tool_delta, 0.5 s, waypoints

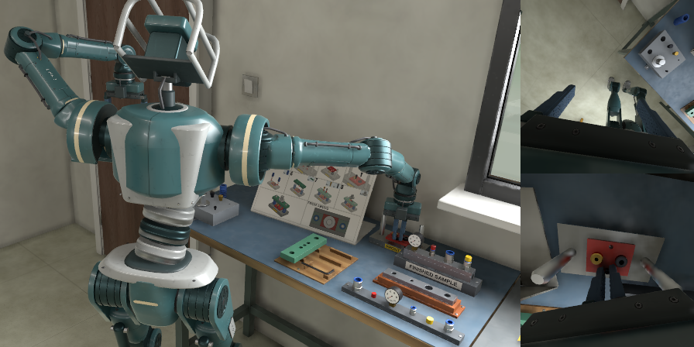R 484 749 1453, -1 100 0, 94 1 -34, 9. L -421 437 1606, 0 100 0, 98 0 -18, 110. Base. Camera 1597, 2 36 93, 100 -5 0

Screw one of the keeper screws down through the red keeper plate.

R500500494500500472503 L500500499 B500500500
